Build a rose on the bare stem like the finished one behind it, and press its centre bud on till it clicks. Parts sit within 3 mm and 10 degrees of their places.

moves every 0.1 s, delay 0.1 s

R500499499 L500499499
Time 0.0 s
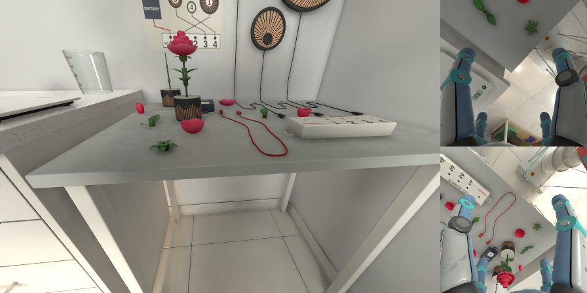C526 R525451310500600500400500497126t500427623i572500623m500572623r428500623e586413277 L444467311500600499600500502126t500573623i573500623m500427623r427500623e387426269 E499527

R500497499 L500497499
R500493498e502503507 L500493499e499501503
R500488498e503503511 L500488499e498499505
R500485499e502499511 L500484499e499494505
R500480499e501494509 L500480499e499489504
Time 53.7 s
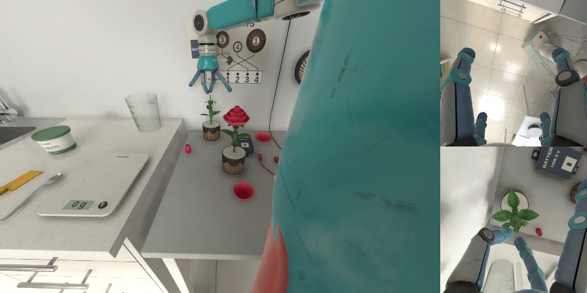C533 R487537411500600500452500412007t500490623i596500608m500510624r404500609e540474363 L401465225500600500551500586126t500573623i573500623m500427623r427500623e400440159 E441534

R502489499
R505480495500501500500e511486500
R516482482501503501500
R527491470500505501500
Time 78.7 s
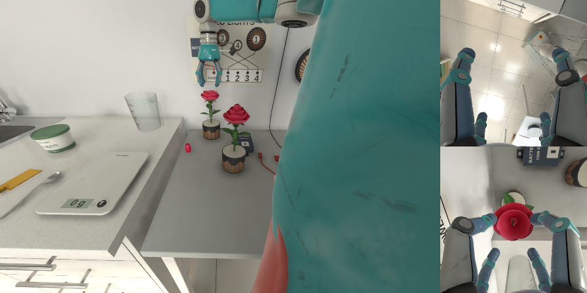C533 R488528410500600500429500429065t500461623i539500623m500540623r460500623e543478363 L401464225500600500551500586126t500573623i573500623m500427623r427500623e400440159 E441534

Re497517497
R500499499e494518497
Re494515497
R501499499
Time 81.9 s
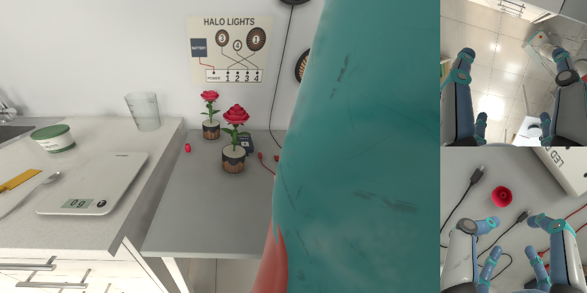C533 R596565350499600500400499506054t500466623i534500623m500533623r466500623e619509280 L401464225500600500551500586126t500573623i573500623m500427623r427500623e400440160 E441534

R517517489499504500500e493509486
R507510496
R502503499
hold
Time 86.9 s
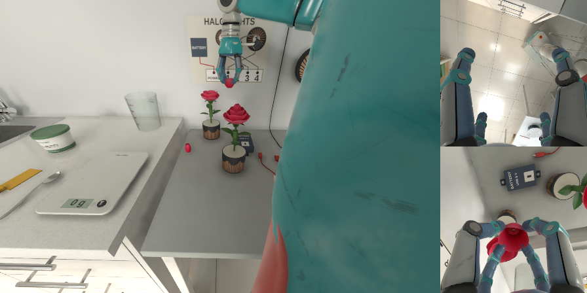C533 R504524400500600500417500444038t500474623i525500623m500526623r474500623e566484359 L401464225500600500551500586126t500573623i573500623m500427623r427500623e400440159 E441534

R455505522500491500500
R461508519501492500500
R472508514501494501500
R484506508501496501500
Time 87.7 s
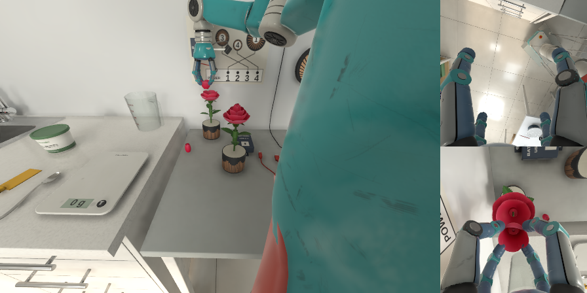C533 R484527410500600500426500433038t500474623i525500623m500526623r474500623e536486362 L401464225500600500551500586126t500573623i573500623m500427623r427500623e400440159 E441534

R504501499
R508503499
R510503499
R509503500
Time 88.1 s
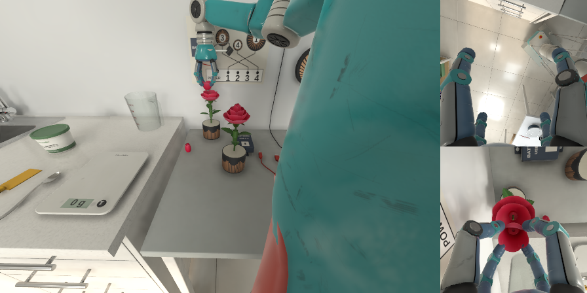C533 R486529410500600500426500433038t500474623i525500623m500526623r474500623e538486362 L401464225500600500551500586126t500573623i573500623m500427623r427500623e400440159 E441534

R506505500
R503506500
R501506499
R501507499
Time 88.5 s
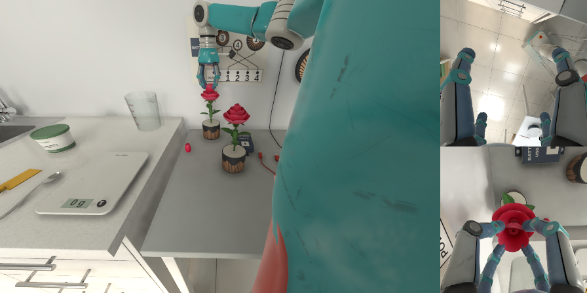C533 R487531411500600500426500433038t500474623i525500623m500526623r474500623e540487362 L401464225500600500551500586126t500573623i573500623m500427623r427500623e400440159 E441534

R501508499
R501509500
R501506500
hold
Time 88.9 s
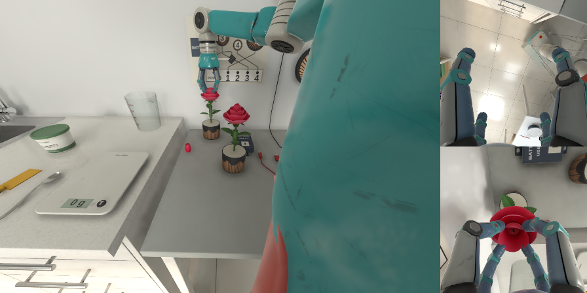C533 R487535411500600500426500433037t500475623i525500623m500526623r474500623e540489361 L401464225500600500551500586126t500573623i573500623m500427623r427500623e400440159 E441534

hold
Rt500501500i499500500r503500499
Rm500499499r501500499
Rt500499500i501500500m500501500r499500500
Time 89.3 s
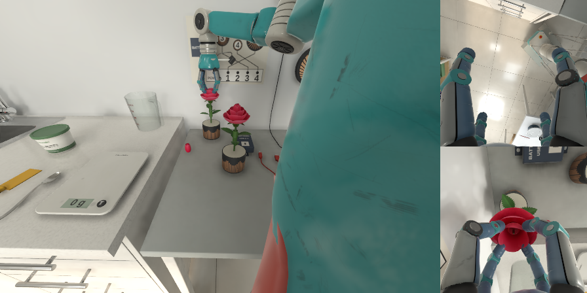C533 R487535411500600500426500433037t500475623i525500623m500525623r474500623e540490361 L401464225500600500551500586126t500573623i573500623m500427623r427500623e400440159 E441534

Rt500498500i502500500m500502500r498500500
Rt500497500i503500500m500503500r497500500
Rt500496500i503500500m500504500r496500500
Ri503500500
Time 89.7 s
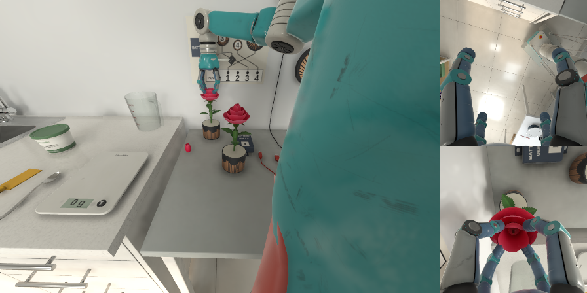C533 R487535411500600500426500433039t500473622i527500623m500526622r473500623e540490361 L401464225500600500551500586126t500573623i573500623m500427623r427500623e400440159 E441534

Ri503500500m500504501
Ri503500500r497500501
R501493499m500503501r497500501
R500484499i503500501m500503501
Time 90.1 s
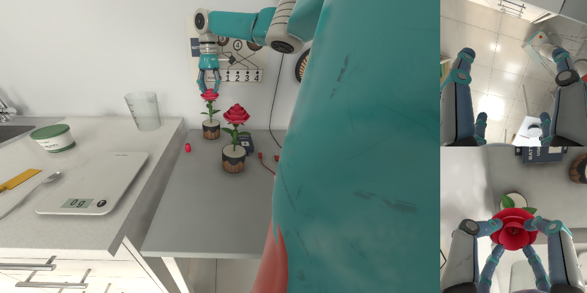C533 R487535410500600500426500433045t500470623i528500622m500529623r471500623e540489361 L401464225500600500551500586126t500573623i573500623m500427623r427500623e400440159 E441534

R500478500
R501476500m500501500r501500500
R501482500r501500500
Rt500499501
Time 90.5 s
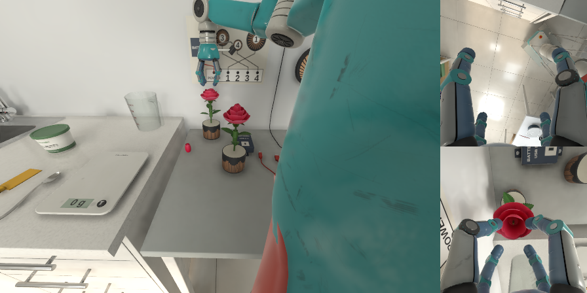C533 R487526411500600500426500433047t500470623i531500623m500531623r469500623e540486362 L401464225500600500551500586126t500573623i573500623m500427623r427500623e400440159 E441534

Rm500499500
R501499499
hold
Re501497501
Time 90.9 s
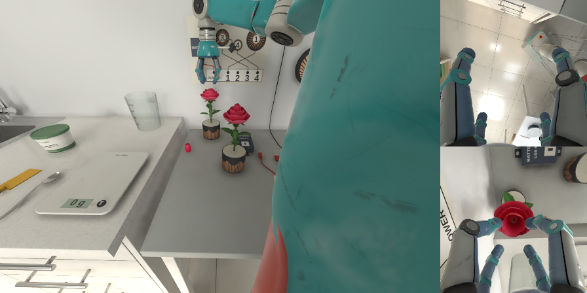C533 R487526410500600500426500433048t500469624i531500623m500531623r470500623e540485362 L401464225500600500551500586126t500573623i573500623m500427623r427500623e400440159 E441534

Re503488503
Re505484503
R501497500e505484502
Re503485502
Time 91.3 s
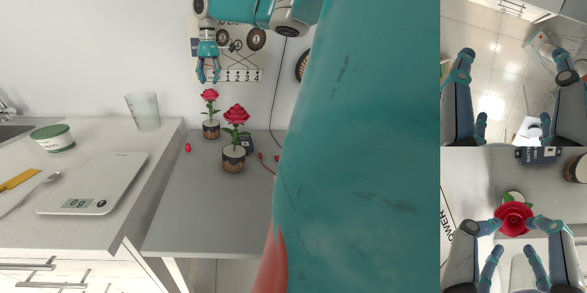C533 R487526410500600500426500433047t500469624i531500623m500530623r470500623e541481363 L401464225500600500551500586126t500573623i573500623m500427623r427500623e400440159 E441534

Re503486501
Re502486501
R500498500e500485501
Re500484501
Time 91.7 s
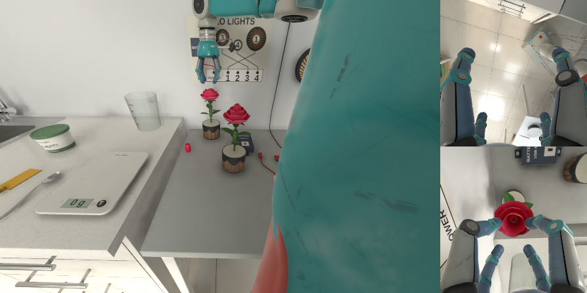C533 R487526410500600500426500433047t500469624i531500623m500530623r470500623e542474363 L401464225500600500551500586126t500573623i573500623m500427623r427500623e400440159 E441534

R501498500501500500500e501486501
Re500493501
R501498500500500500500
hold
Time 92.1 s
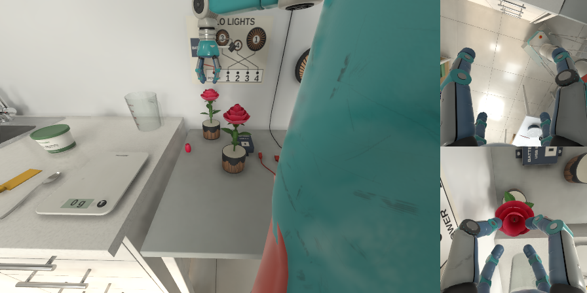C533 R487526411500600500426500433047t500469624i531500623m500530623r470500623e542470363 L401464225500600500551500586126t500573623i573500623m500427623r427500623e400440159 E441534

hold
R499499498t500502500i499500500m500499500r501500500
R495499491t500506500i495500500m500495500r505500500
R489499482
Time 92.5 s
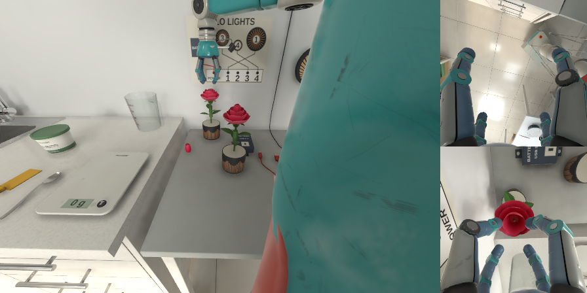C533 R487526410500600500426500433046t500470624i530500623m500530623r470500623e542470363 L401464225500600500551500586126t500573623i573500623m500427623r427500623e400440159 E441534

R481502471500499500500t500505500i495500500m500495500r505500500
R474508463500498500500t500502499i498500499m500497499r502500499
R473518461500498501500t500504499i497500499m500496499r504500499
R476528465500498501500t500501500i498500500m500499500r502500500e491511500
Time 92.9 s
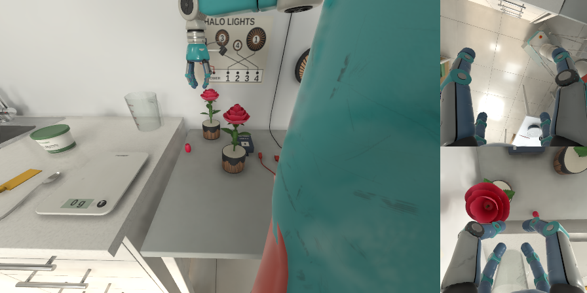C533 R478529397500600501427501431035t500476623i525500623m500525623r475500623e542471363 L401464225500600500551500586126t500573623i573500623m500427623r427500623e400440159 E441534

R482538471499498500500
R485544476
R488548480500499500500t500499500
R489548482500498501500
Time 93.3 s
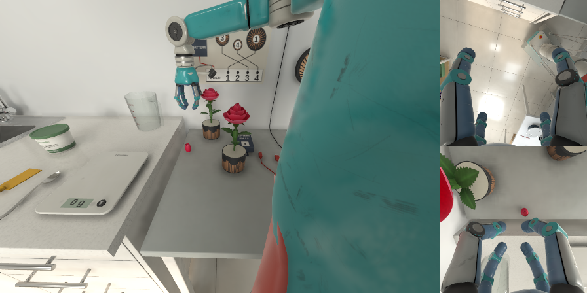C533 R469549384500600500429500430034t500477623i524500623m500524623r477500623e536480362 L401464225500600500551500586126t500573623i573500623m500427623r427500623e400440159 E441534

R489547483
R490545484500499500500
R494536488500499500500
R497525493
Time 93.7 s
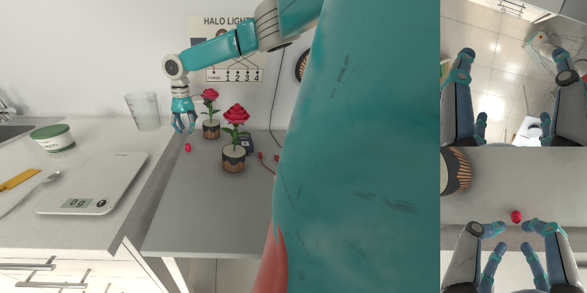C533 R465568378500600499430500428034t500476623i524500623m500524623r477500623e531491360 L401464225500600500551500586126t500573623i573500623m500427623r427500623e400440159 E441534

R500513498
hold
hold
hold
R501506499
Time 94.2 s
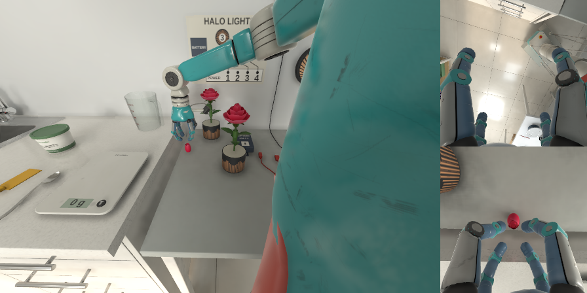C533 R464572377500600500430500428034t500476623i524500623m500524623r477500623e530493359 L401464225500600500551500586126t500573623i573500623m500427623r427500623e400440159 E441534

R501515499e494505495
R502519499501499500500e493508494
R501518500
R502517499
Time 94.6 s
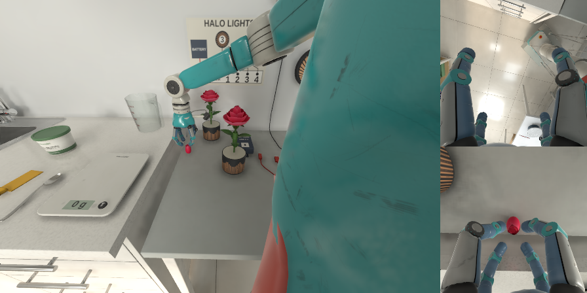C533 R464579377500600500431500428034t500476623i524500623m500524623r477500623e528497357 L401465225500600500551500586126t500573623i573500623m500427623r427500623e400440159 E441534

R501512500
R501506500
hold
hold
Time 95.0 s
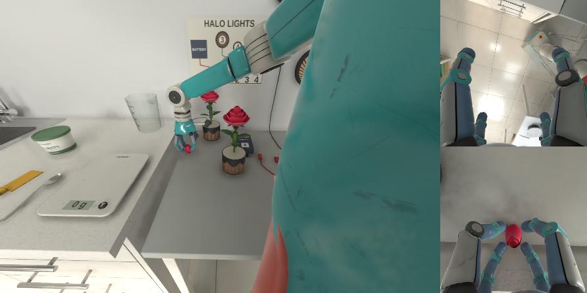C533 R465585377500600500431500428034t500476623i524500623m500524623r477500623e527501355 L401465225501600500551500586126t500573623i573500623m500427623r427500623e400441159 E441534

Rt500504500i496500500m500496500r504500500
Rt500505500m500495500r505500500
Rt500505500i496500500m500495500
Rt500505500i495500500m500495500r505500500
Rt500505500m500495500r505500500
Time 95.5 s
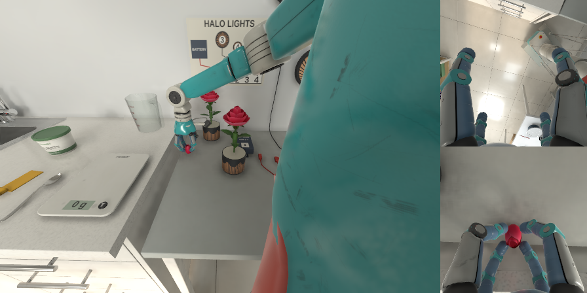C533 R465585377500600500431500428026t500480623i521500623m500520623r480500623e527501355 L401465225500600500551500586126t500573623i573500623m500427623r427500623e400440159 E441534

Rt500505500i495500500m500495500r505500500
Rt500505500i495500500m500495500r505500500
Rt500505500i495500500m500495500r505500500
Rt500500499i495500500m500499500r501500500
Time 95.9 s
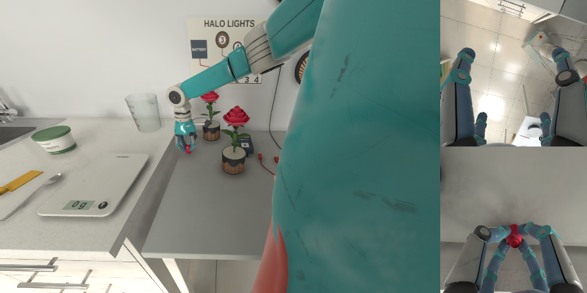C533 R465585377500600500431500428016t500486623i516500623m500516624r485500623e527501355 L401465225500600500551500586126t500573623i573500623m500427623r427500623e400440159 E441534

Rt500503498i496500498m500494497r505500497
R501497500t500506497i493500496m500491496r508500496
R500489500i494500496m500492496r508500496
R500477500t500505498
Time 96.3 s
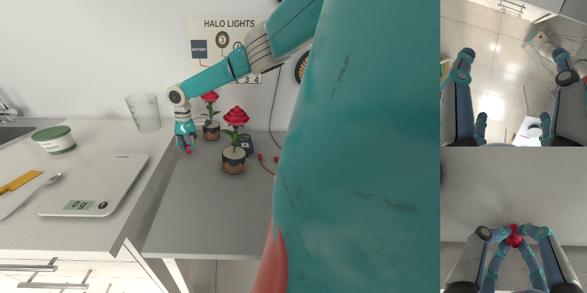C533 R465584377500600500431500428014t500487623i514500623m500515624r486500623e527500356 L401465225501600500551500586126t500573623i573500623m500427623r427500623e400440159 E441534

R502462502
R504451505499501500500
R507447511
R510448515
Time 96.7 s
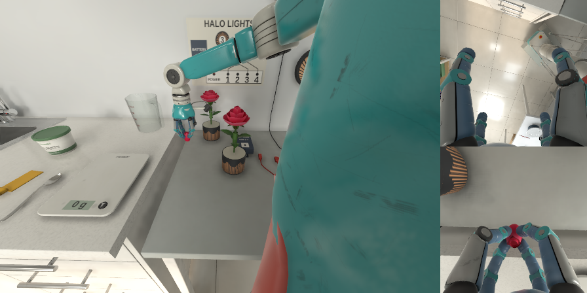C533 R466565380500600500431500428014t500487623i514500623m500515623r486500623e533490360 L401465225501600500551500586126t500573623i573500623m500427623r427500623e400440159 E441534

R512448517
R512447518
R512447519500501500500e509472505
R513449519
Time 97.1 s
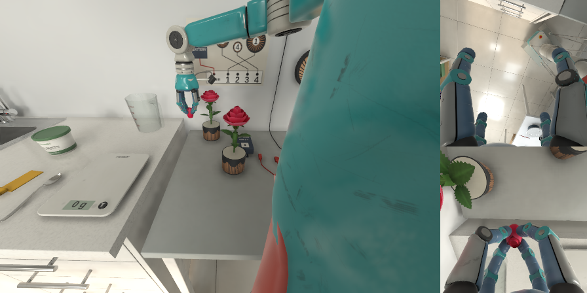C533 R470546387500600500430500428014t500487623i514500623m500515623r486500623e537481362 L401465225500600500551500586126t500573623i573500623m500427623r427500623e400440159 E441534

R516452523
R520458528
R525472535500501499500
R526485538
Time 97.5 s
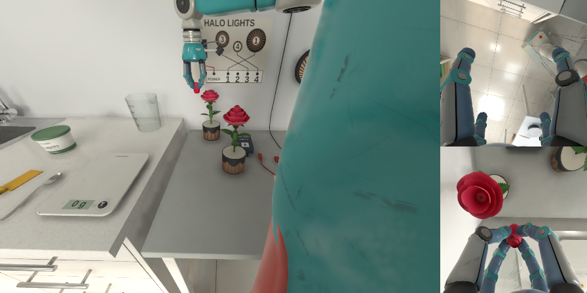C533 R478526398500600500430500429014t500487623i514500623m500515623r486500623e541471363 L401465225500600500551500586126t500573623i573500623m500427623r427500623e400440159 E441534

R523496533
R516502523
R509503511
hold
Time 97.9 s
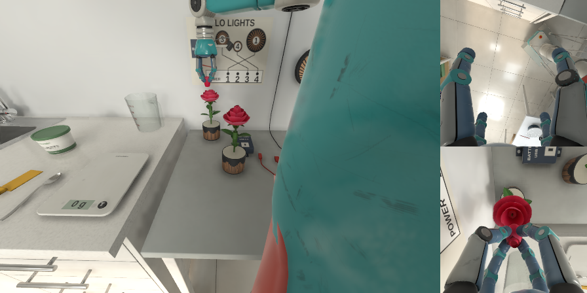C533 R486525410500600500429500429014t500487623i514500623m500515623r486500623e541470363 L401465225500600500551500586126t500573623i573500623m500427623r427500623e400440159 E441534

R501499500
hold
R501499500
R503504499
R505509499
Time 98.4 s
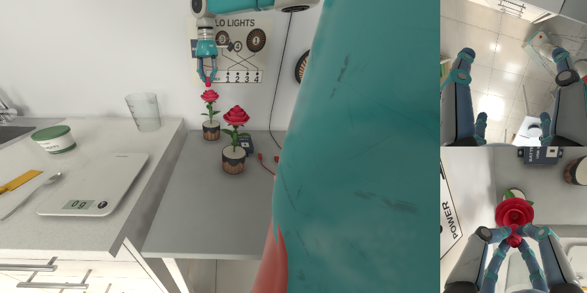C533 R486526411500600500429500429014t500487623i514500623m500515623r486500623e541471363 L401465225500600500551500586126t500573623i573500623m500427623r427500623e400440159 E441534

R506512499
R505511499
R503508499
R500505499
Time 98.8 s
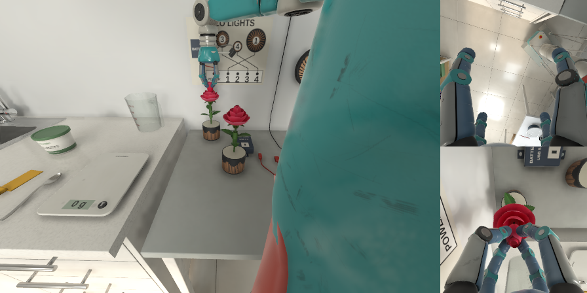C533 R488531410500600500429500429014t500487623i514500623m500515623r486500623e543473363 L401465225500600500551500586126t500573623i573500623m500427623r427500623e400440159 E441534

R499504499
R499504500
R500503500
R501503500
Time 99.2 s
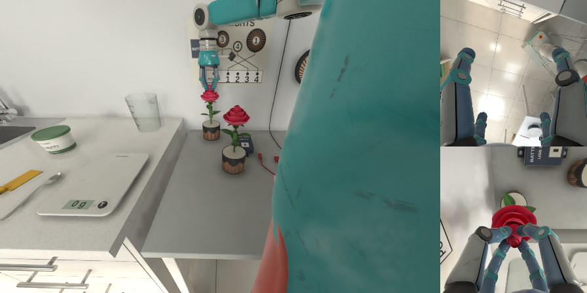C533 R487533410500600500429500429014t500487623i514500623m500515623r486500623e542474363 L401465225500600500551500586126t500573623i573500623m500427623r427500623e400440159 E441534

hold
hold
hold
Rt500502499i497500499m500496499r504500499
Rt500499500i499500500m500499500r501500500
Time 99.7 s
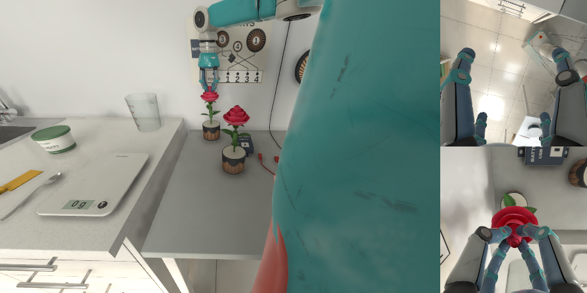C533 R487534411500600500429500429014t500487623i514500623m500515623r486500623e542474363 L401465225500600500551500586126t500573623i573500623m500427623r427500623e400440159 E441534

Rt500498500i502500500m500502500r498500500
Rt500497500i503500500m500503500r497500500
Rt500496499i504500499m500504499r496500499
Rt500495500i504500500m500504500r496500500
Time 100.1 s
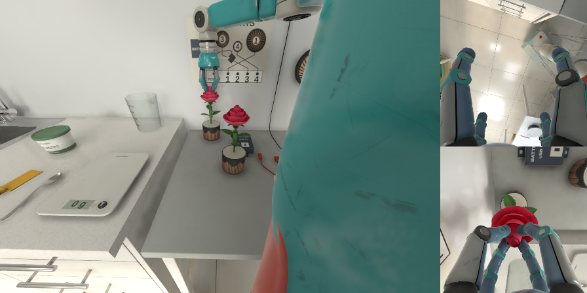C533 R487534411500600500429500429019t500484623i516500623m500517624r484500624e542474363 L401465225500600500551500586126t500573623i573500623m500427623r427500623e400440159 E441534

R501499499m500503500r497500500
Rm500502500r498500500
R501497500500500501500
R501493500
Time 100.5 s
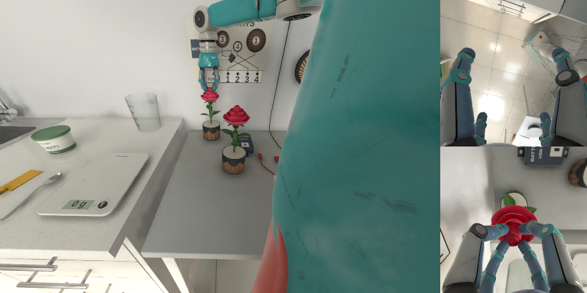C533 R487534411500600500429500429025t500481623i519500623m500519623r481500623e542474363 L401465225500600500551500586126t500573623i573500623m500427623r427500623e400440159 E441534

R501489499
R501487498
R501490498
R501495499
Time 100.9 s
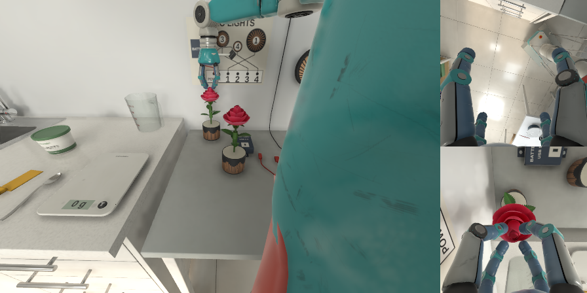C533 R488530410499600500429500429026t500480623i520500623m500520623r480500623e543472363 L401465225500600500551500586126t500573623i573500623m500427623r427500623e400440159 E441534

hold
hold
hold
Rt500506500i495500500m500495500r505500500
hold
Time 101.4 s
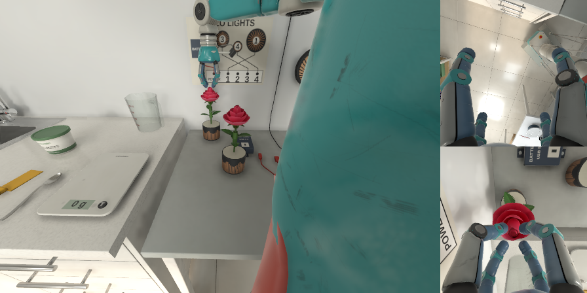C533 R488530410500600500429500429026t500480623i520500623m500520623r480500623e543472363 L401465225500600500551500586126t500573623i573500623m500427623r427500623e400440159 E441534

Rt500506500i495500500m500495500r505500500
Rt500506500i495500500m500494500r506500500
Rt500506500i495500500m500495500r506500500
Rt500506500i495500500m500494500r506500500
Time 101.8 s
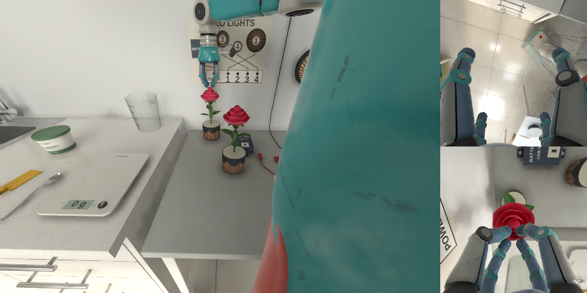C533 R488530410500600500429500429012t500488624i514500623m500514624r486500624e543472363 L401465225500600500551500586126t500573623i573500623m500427623r427500623e400440159 E441534

Rt500506500i495500500m500494500r506500500
Rt500506500i495500500m500494500r506500500
Ri494500499m500494499r506500499
Rt500504499i494500499m500494499r506500499
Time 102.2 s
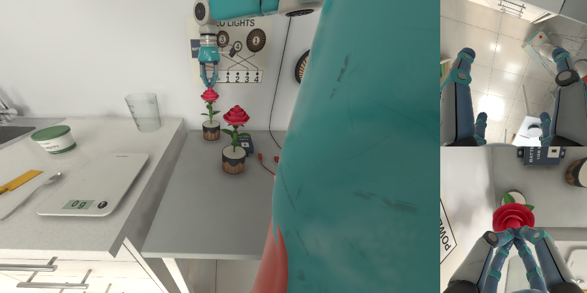C533 R488530410500600500429500429001t500494624i509500624m500508624r491500625e543472363 L401465225500600500551500586126t500573623i573500623m500427623r427500623e400440159 E441534

R501500500t500505498i495500498m500495498r506500497
R501503500t500507496i492500496m500492496r509500495
R501505499r510500495e500500500
R501506499e498499501
R501508499t500509495i489500493m500489493r513500493
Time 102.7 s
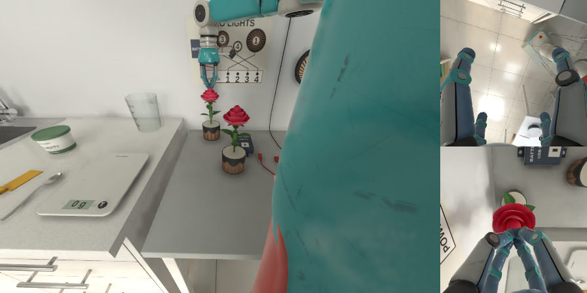C533 R488531410499600500429500429000t500494624i508500624m500507624r493500624e543473363 L401465225500600500551500586126t500573623i573500623m500427623r427500623e400440159 E441534

R501511499500500499500i489500494m500489494r512500494
R501512499
hold
hold
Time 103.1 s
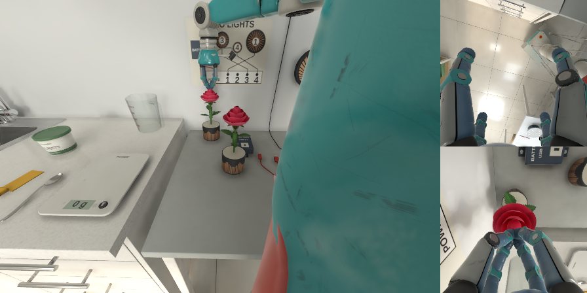C533 R487532411499600502429500429000t500495624i508500624m500506624r493500624e543473364 L401465225500600500551500586126t500573623i573500623m500427623r427500623e400441160 E441534

R501511499
hold
R501506499t500506497i493500496m500493496r509500496
R501498499498500499500t500493499i505500499m500506499r495500499
R502484496498500499500t500481500i519500500m500520500r481500500
R504466490498500500500t500478500i523500500m500525500r476500499
R509460479t500480499
